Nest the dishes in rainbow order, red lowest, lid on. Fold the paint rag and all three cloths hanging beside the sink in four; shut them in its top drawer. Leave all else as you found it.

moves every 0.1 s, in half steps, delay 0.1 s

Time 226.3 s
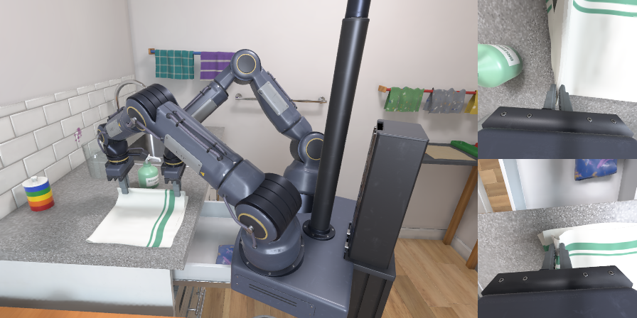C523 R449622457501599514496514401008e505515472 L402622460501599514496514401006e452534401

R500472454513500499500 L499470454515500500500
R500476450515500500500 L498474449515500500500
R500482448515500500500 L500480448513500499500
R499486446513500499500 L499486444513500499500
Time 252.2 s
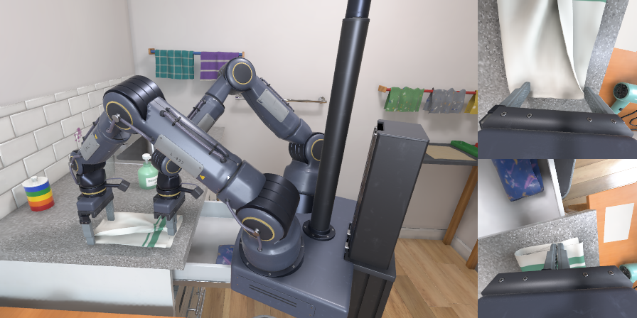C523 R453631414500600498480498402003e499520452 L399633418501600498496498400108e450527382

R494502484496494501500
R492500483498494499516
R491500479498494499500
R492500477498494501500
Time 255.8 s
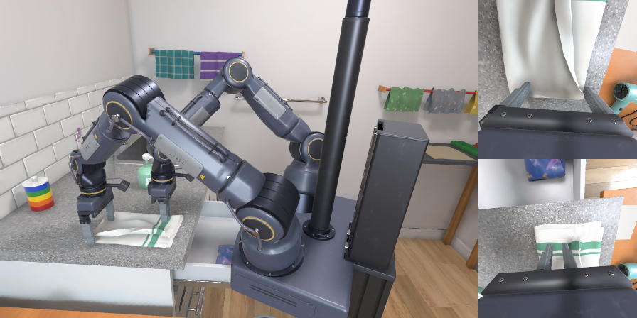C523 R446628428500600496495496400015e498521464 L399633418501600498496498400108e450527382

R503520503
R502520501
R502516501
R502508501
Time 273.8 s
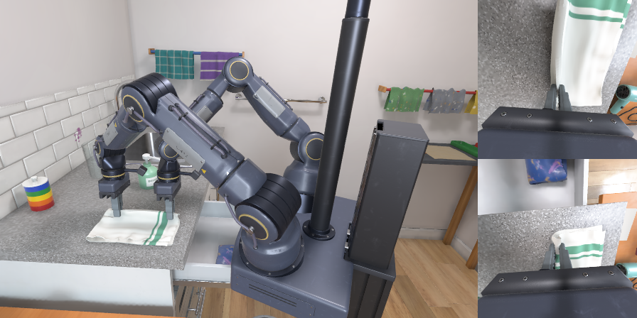C523 R448629431500599489495489401007e499520471 L406629433500600490496490401004e453527394

R504500507499500502516 L502500507500500500519
R503500511 L503500511
R501500511500500500527 L503500511500500500530
R502498509 L504498509
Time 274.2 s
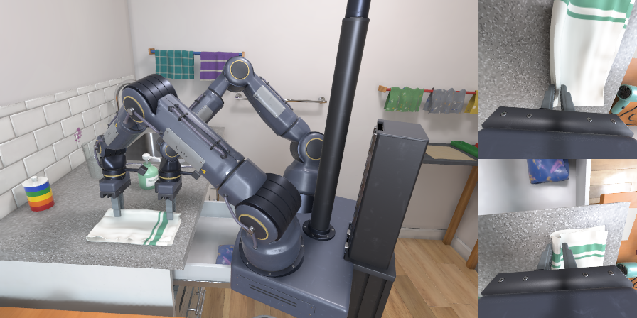C523 R449630433499599489495489401026e499520472 L406629435500600490496490401019e453527395

R502496509500500500509 L504496509500500500516
R502492507 L502492507
R501488502500500500507 L501490502500500500507
R499482498 L501484498
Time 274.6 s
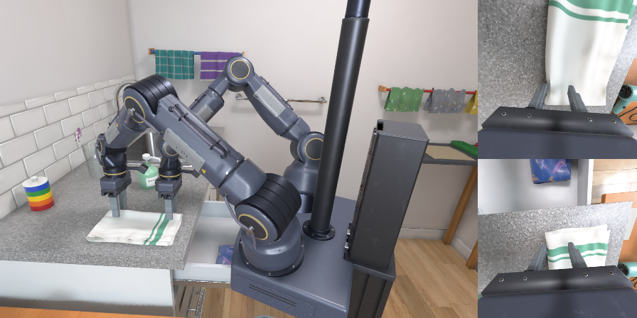C523 R449629435500599489496489401049e500520473 L406629436500600490496490401048e453528396

R494476492500500500507 L498476493500500500507
R489470488 L494470490
R489470488500500500503 L494468486500500500504
R491474489 L495472488
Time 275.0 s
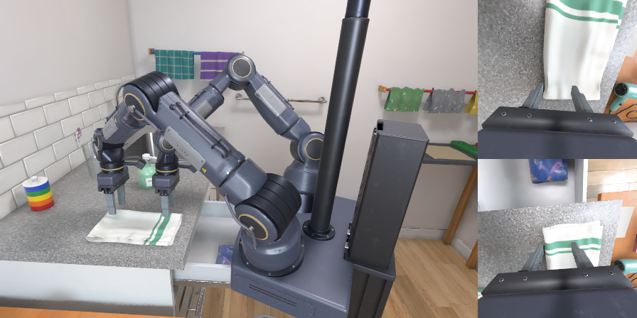C523 R446623433500599489495489401060e501519472 L405624435500600490496490401060e454526394

R494480492 L496478491
L499488496
hold
hold
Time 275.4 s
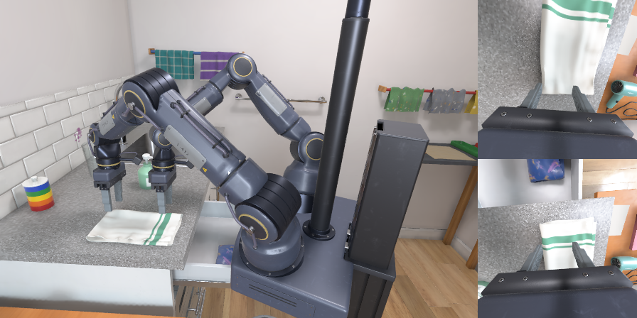C523 R445620432500599489495489401060e501518471 L403620433500600490496490401060e455524392

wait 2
R500504494502500501503 L499502496502500501500
R497508489506500500507 L494508490504500501506
R493516481508500500500 L489516480506500500500
R491522474510500501508 L484522475511500499509
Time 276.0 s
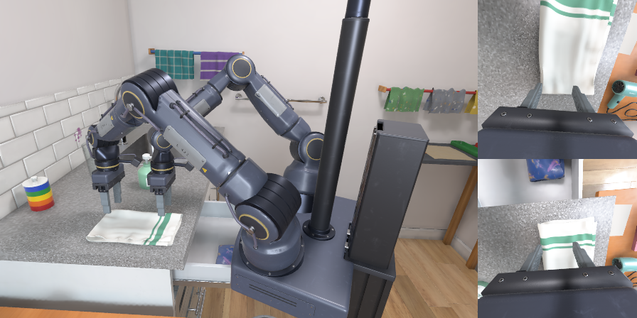C523 R444622430500600492495492400066e500519469 L403621432500600492496492400060e454524391

R491526474511500499500 L484524477511500499500
R491524479510500501500 L486524477510500501500
R496520486 L492522485
R500516492502500501500 L496516491504500501500
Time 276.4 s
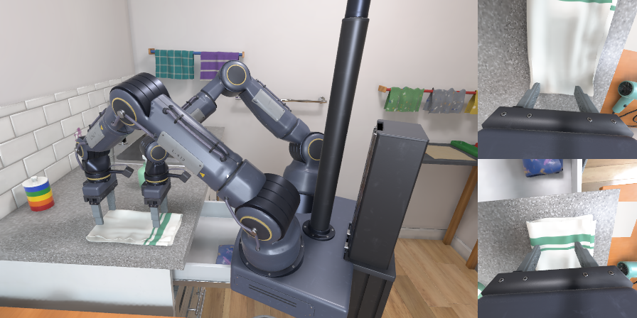C523 R442627425500600499495499400069e496522461 L399627426500600499496499400069e451526386

R501514498 L501514498
R501514498502500501500 L501514498
R502514499 L501516498
R502514499 L502514499500500500500
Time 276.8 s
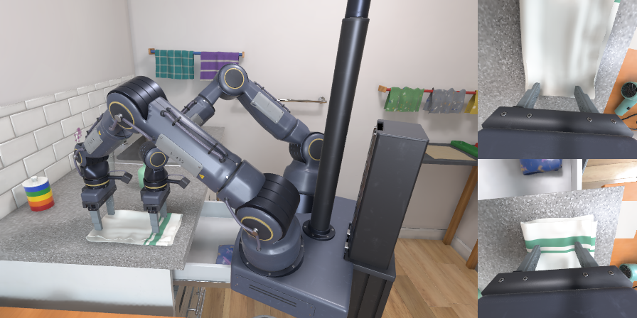C523 R442631424500600500495500400069e495525459 L398631426500600500496500400069e450528385

R502514499 L504512499
R502512501 L502512499
R502506501
L502502501
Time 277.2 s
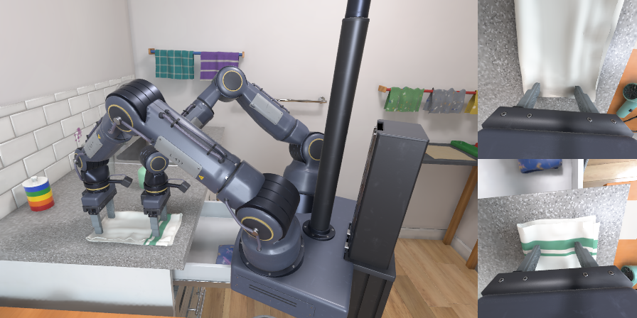C523 R442633424500600500495500400069e493526458 L398633425500600500496500400069e449529385

hold
hold
R508502500 L508502500
R513502499 L513502499
R521502500 L521502500
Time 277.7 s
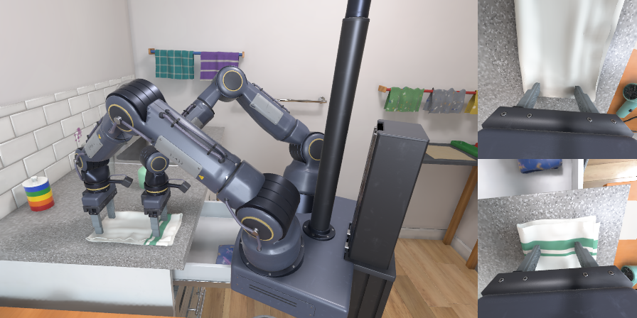C523 R442633424500600500495500400069e493526458 L399633425500600500496500400069e449529386

R525502499 L525502499
R529502500 L527502499
R529502500 L527502499
R529502500 L530502498
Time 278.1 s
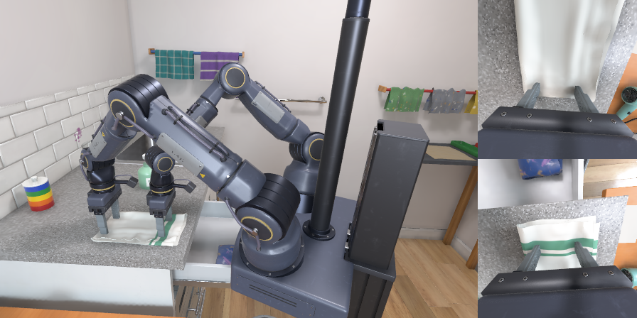C523 R446633424499600500495500400069e495524458 L403633425500600500496500400069e451527385

R530502498 L530502498
R530502498 L529502500
R529502500 L529502500
R529502500 L529502500
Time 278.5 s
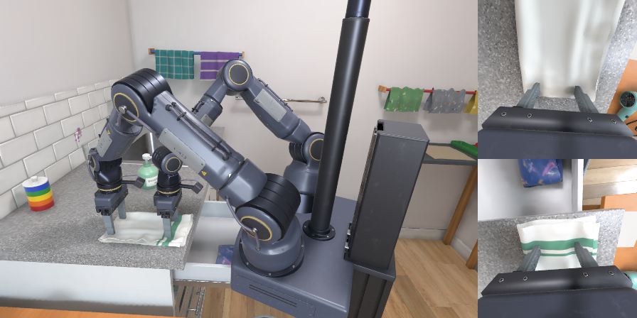C523 R451633423499600500495500400069e497521458 L407633425500600500496500400069e453524385

R529502500 L529502500
R529502500 L530502498
R531502501 L530502498
R529502500 L529502500e502496494
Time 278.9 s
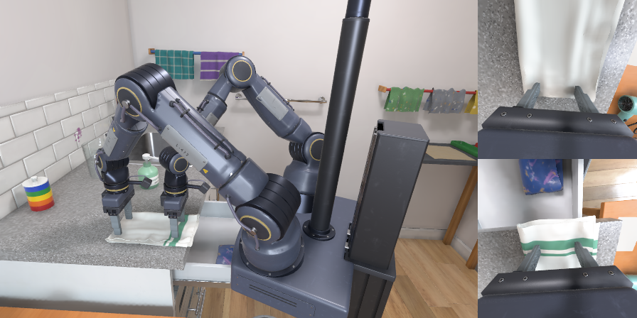C523 R457633423499600500495500400069e499519457 L413633425500600500496500400069e455521385

R527502499 L527500499e502496494
R523502500 L523502498
R519502499 L517502499
hold
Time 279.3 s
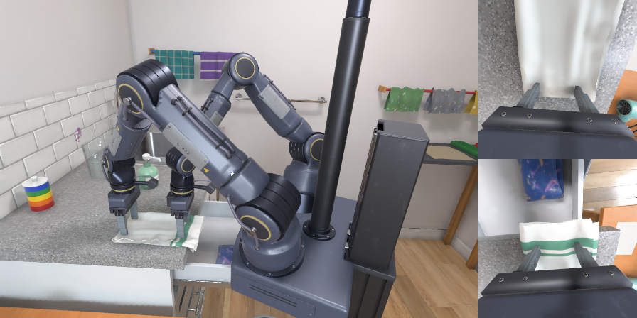C523 R461633423499600500495500400069e501517457 L418633425500600500496500400069e456520384

hold
hold
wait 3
R506494502 L504494501
R506486502 L504486501
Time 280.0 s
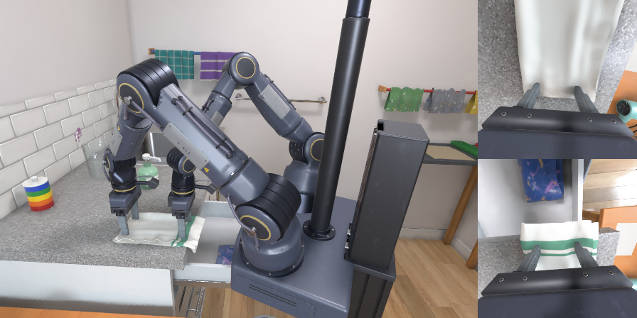C523 R461633423499600500495500400069e502516457 L418633425500600500496500400069e456519384

R504474499 L504474501
R504462501500500500497 L504460499500500500497
R509450507e522480525 L508450494
R513444512500500500495e529476529 L512444489500500500495
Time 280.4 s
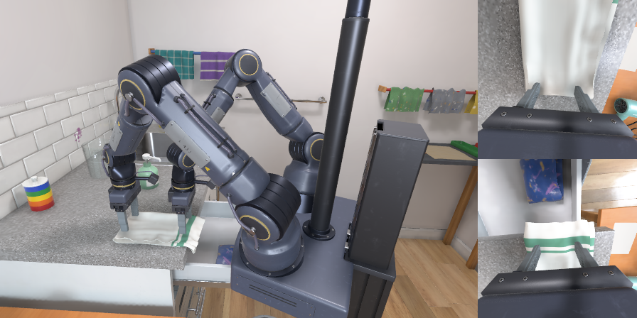C523 R462628423500600500495500400069e504514459 L418628424500600500496500400069e458517382

R516444517 L516442482
R519444520 L519442478500500500497
R520452518 L516452480
R516460517500500500496 L515462483
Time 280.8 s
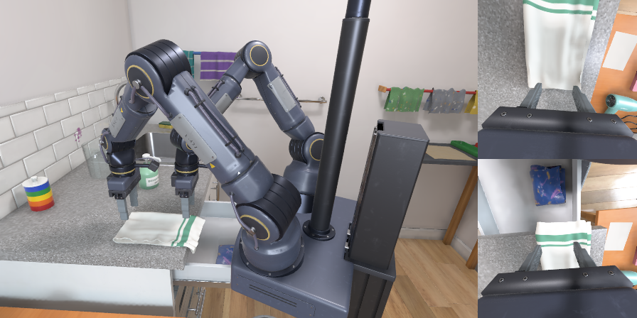C523 R465617426499600500495500400064e512508465 L421616421500600501496501400061e465510376

R511472512 L510472488
R509482507 L508480494
R505492504 L505490497
hold
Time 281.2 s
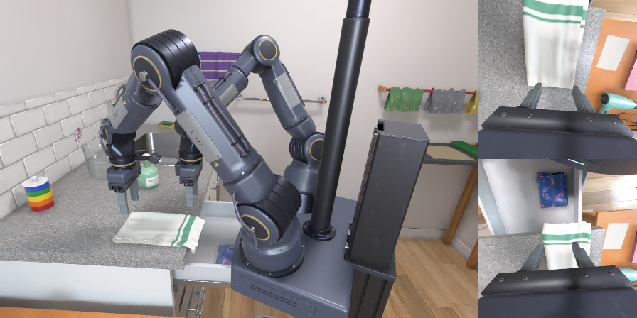C523 R467610429499600500495500400060e517505468 L423610418500600501496501400061e469507372

hold
hold
B498498502
B492494507
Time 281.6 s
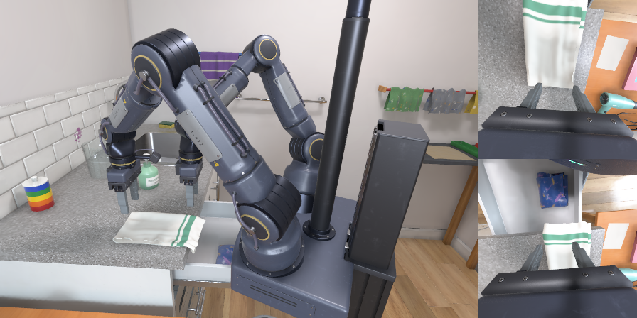C523 R467610429500600500495500400060e517505468 L423610418500600500496500400061e469507372

B483487516
B474479525
B466472531
B459466538
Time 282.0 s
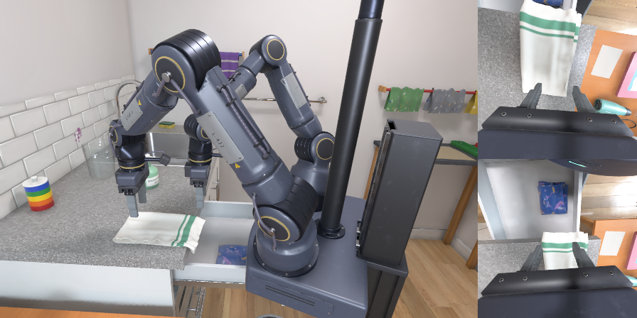C523 R476610426500600500501500400060e523504468 L433610413500600501501501400061e479507370

B455463542
B452460546
B449457549
B448456550
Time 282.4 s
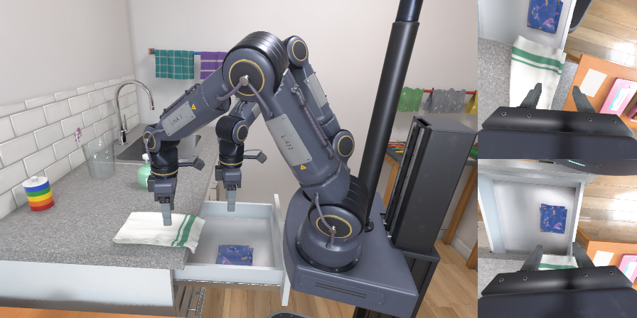C523 R499610423500600500514500401060e539504470 L458610404500600501514501401061e507507368

B449457548
B453460545
B458465540
B463470535
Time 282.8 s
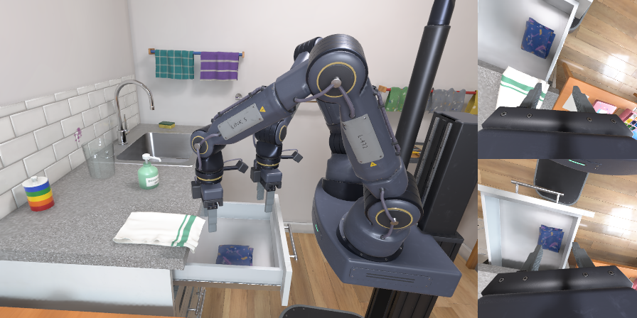C523 R524610423500600500527500404060e557505475 L486610399500600501528501404061e540507369

R502498501 B470476528
B478483520
B488490512
hold
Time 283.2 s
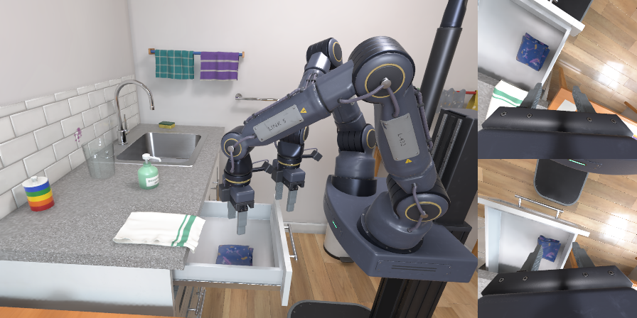C523 R538610425499600500534500406060e568505479 L502610397500600500535500406061e560507372

hold
hold
hold
hold
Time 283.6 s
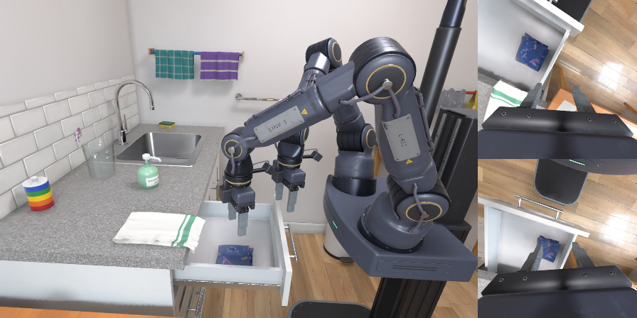C523 R537610424500600500535500406060e569505480 L501610397500600501535500406061e562507373

hold
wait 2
R502500501
R501504496496496501500
R497510489491490502500
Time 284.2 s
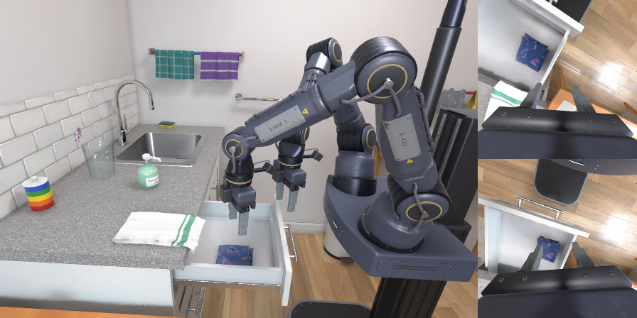C523 R538610424500600500535500406060e569505480 L502610397500600501535500406061e562507373

R493518481487486501500e489508495
R489524474484482504500e486510492
R486526467479476507500e481514495
R481530463477472508500e478516496
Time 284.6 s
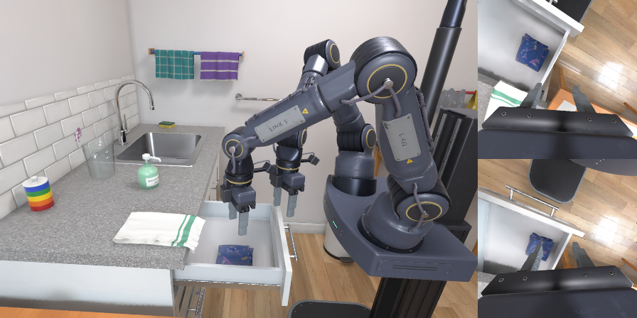C523 R536614420499600491544493410060e566506479 L502610397500600501535500406061e562507373

R476532462473470513500e474520495
R468534458470468518500e471522498
R464534459470466525500e468526497
R458530463470466531500e468528497
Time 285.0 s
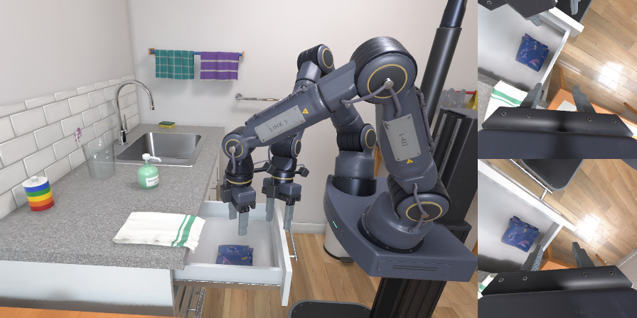C523 R530621412494596472564482425060e561510478 L502610397500600501535500406061e562507373

R453528468473468538500e465530498
R444526476475470543500e463534500
R440522483479474550500
R435520496484478556500e464540502
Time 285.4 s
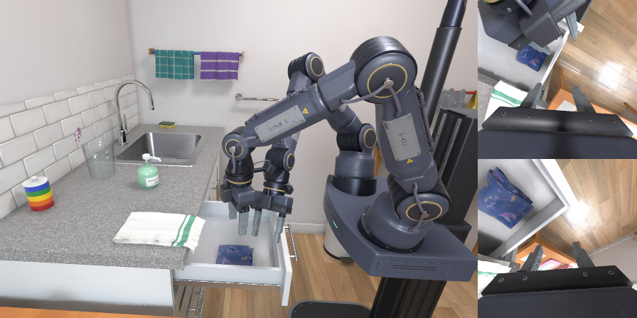C523 R520628404481585451584488446060e554516477 L502610397500600501535500406061e562507373

R436516507491482560500e463542506
R431516522498486564500e463544506
R434512533507492564500e468542503
R439510545515496565500e469544506
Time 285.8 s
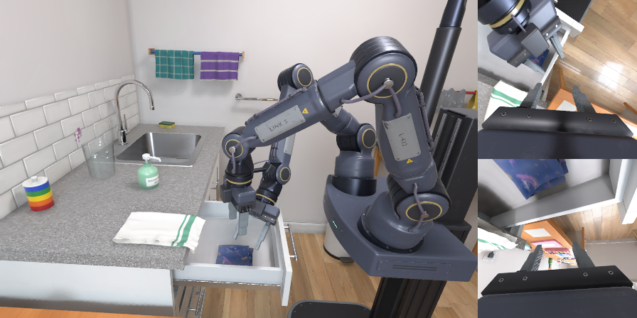C523 R506632405456567441588522459060e547525477 L502610397500600501535500406061e562507373

R445506553522500562500e471542506
R451504561527502558500e473542507
R461504564529506552500e476540506
R468502568532508549500e477540506
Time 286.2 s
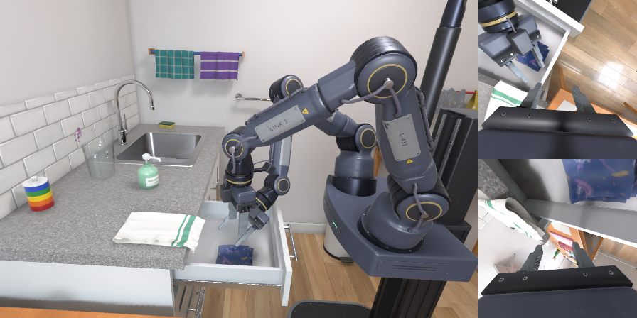C523 R493634416430549448569564467060e541534479 L502610397500600501535500406061e562507373

R475500566534508543500e482536505
R481498561533510538500e484532506
R489498555531510532500e486530504
R493496548528510527500e488524505
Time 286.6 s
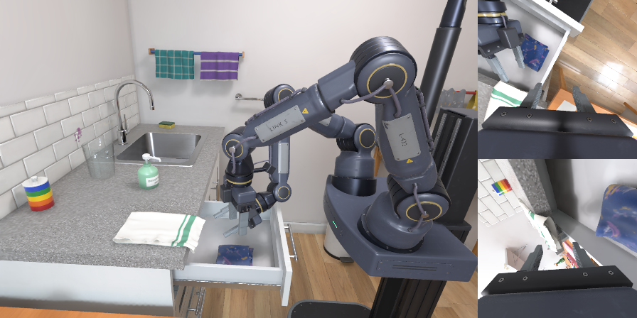C523 R487634430414534463543589483060e536541480 L502610397500600501535500406061e562507373

R497496539523508521500e491520504
R498496529517506513500e495512503
R501498519510504509500e496510501
Re498506501
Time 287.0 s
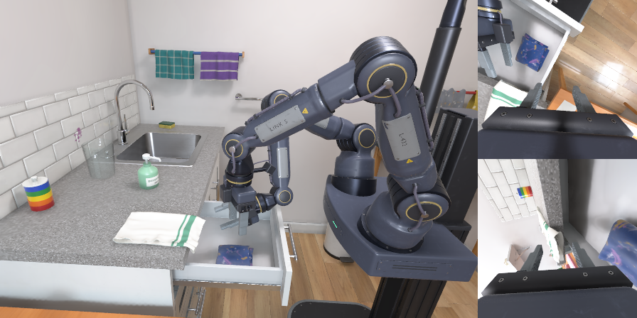C523 R486634437408526473528596496060e535545481 L502610397500600501535500406061e562507373

hold
hold
R502498501500500500500
hold
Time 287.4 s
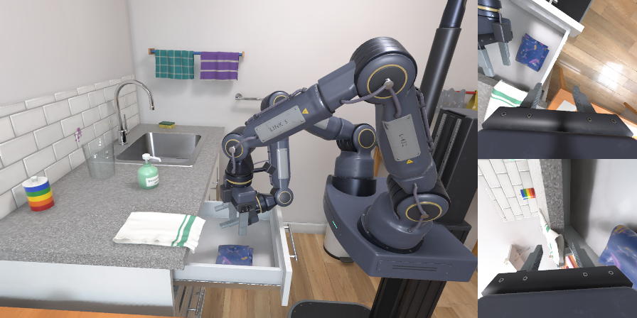C523 R486634439407525474526597499060e534546481 L502610397500600501535500406061e562507373

hold
hold
hold
R502498499
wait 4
L499504502501504502500
L495510505503510505500
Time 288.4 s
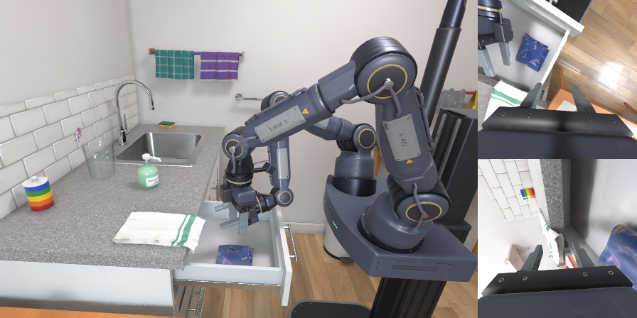C523 R486634439407525474526597499060e535546481 L502610397500600501535500406061e562507373

L488518505504518507500
L483526508505524512500
L479534509506530514500e480512503
L476538512506536516500e478514504
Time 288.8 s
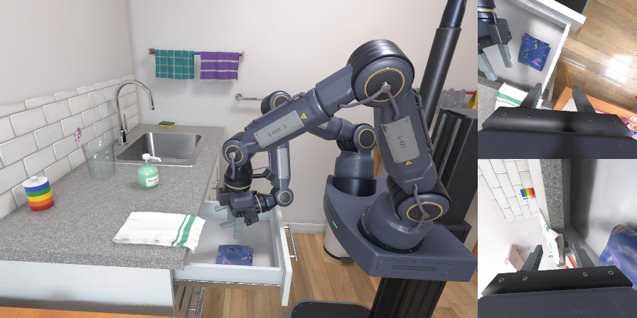C523 R486634439407525474526597499060e535546481 L499614398495600504523505403061e560508371

L471542513504542522500e476518497
L471546515505546526500e475522493
L470546517506552531500e473524492
L470548517503554534500e471526492
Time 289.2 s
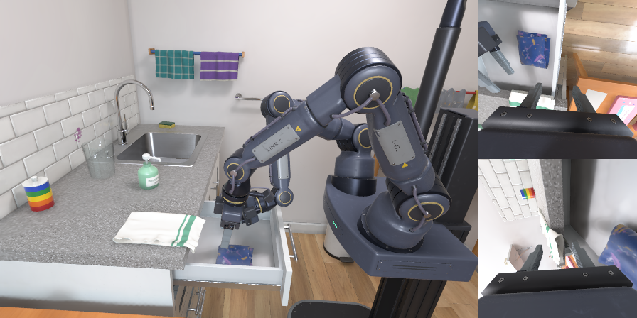C523 R486634439407525474526597499060e534546481 L493623401482598511492510401061e555512371

L470546518500556537500e472530490
L472542519497556541500e470534487
L474538518496558545500e471536485
L479530517493556548500e471536485
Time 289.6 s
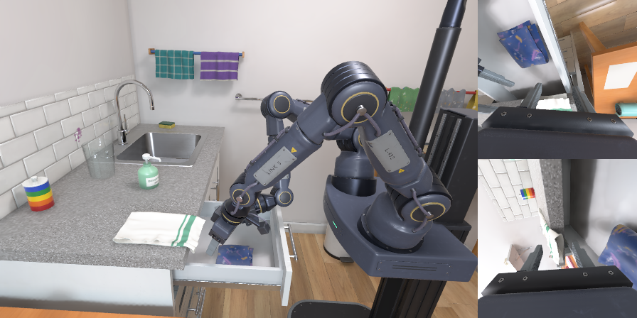C523 R486634439407525474526597499060e534546481 L486634404464591522451502413061e550518369

L482526513487552552500e471538484
L487518517485550554500e471540484
L490512512480544555500e476540483
L495506509480540555500e476542481
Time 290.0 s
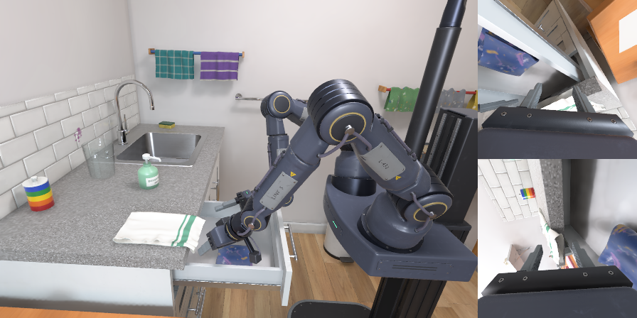C523 R486634439407525474526597499060e534546481 L481639407444576533426472438061e544525366

L499498504478534554500e479542479
L502492501475528553500e481540480
L505490497473522551500e485538481
L505486495474516549500e484542483
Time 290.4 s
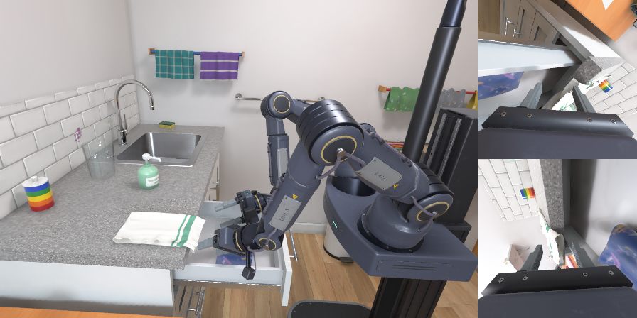C523 R486634439407525474526597499060e534546481 L481640408427557539432435466061e540534362

L509484492475512545500e486538484
L509482490476508541500e488532484
L509482490478506533500e493530488
L511484491482504528500e495524488
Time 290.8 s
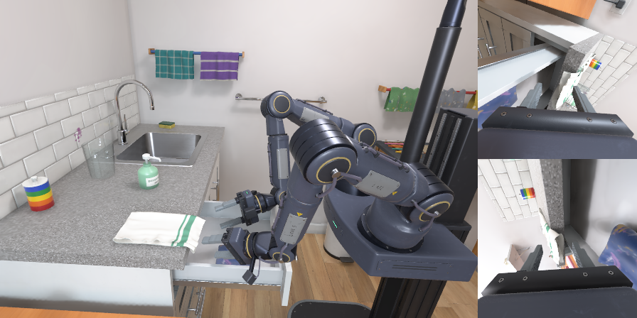C523 R486634439407525474526597499060e534546481 L482637406415538537455412487061e537541358

L511486491485500525500e494522490
L509488490486498519500e494518492
L505492495490500514500e495512495
L504494499e499508498
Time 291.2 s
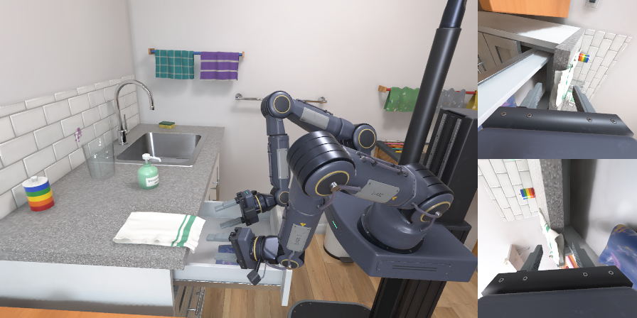C523 R486634439407525474526597499060e534546481 L484634404410527534471404499061e536545356

R501500502
hold
L502498501
hold
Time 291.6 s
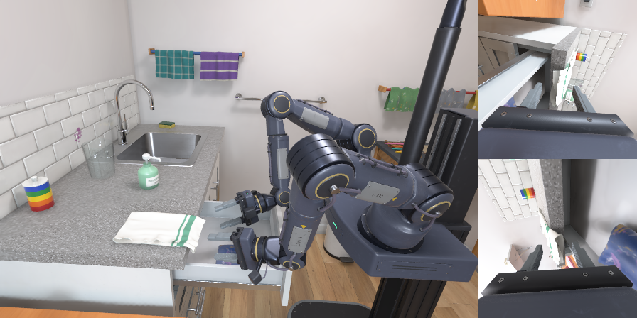C523 R486634439407525474526597499060e535546481 L484634404409525534474404501061e536546356

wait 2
R494500498501500502500 L495500505499500504497
R485504494500500506497 L485504508500500508496
R472508488501500511500 L475508514501500511500
R465510484500500515500 L466510517501500513500
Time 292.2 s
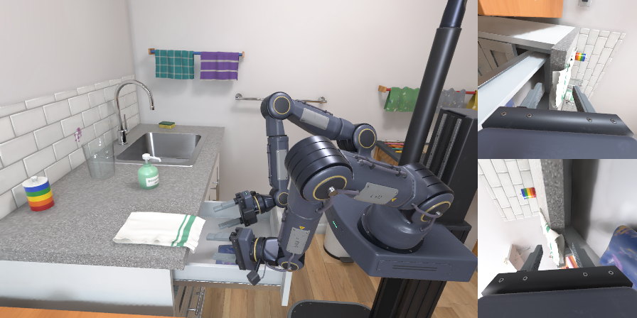C523 R484634438406523475524597499060e534547480 L482634404409523533476403501061e535548356

R463510485500500515500 L464510517501500513500
R468508489499500510500 L469506514499500510500
R472502490500500506500 L474502511500500506500
R476500495 L476500510
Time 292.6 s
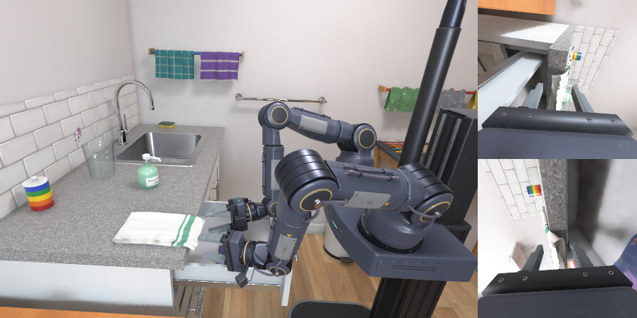C523 R476637435404514475515599499057e532555476 L475636407407515534485401501057e531555359

R476498497 L477498508
R476498497 L476498510
R478498498 L479498509
R482496499500500500497e498504506 L481496507499500502496
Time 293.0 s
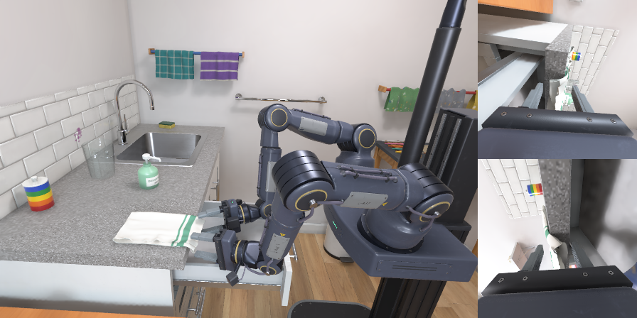C523 R470637433404513475514599500057e532556475 L469637409407514534486401500057e530556361

R490494499e498502506 L491492504
R500490500e500494506 L499490502500498500495
R506488500 L506488502
R506488500 L508488500500500500496
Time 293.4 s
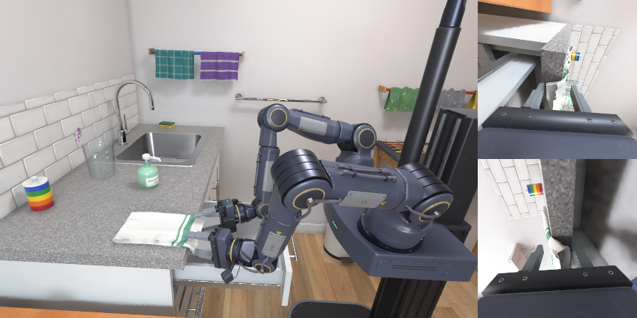C523 R468636433404513475514599500057e532555476 L467636410407513533486401500052e530555362

R506488500 L508488500
R508488500 L506490500500500500496
R508490500500500500495 L506490502
R504490501 L504488501500500500495
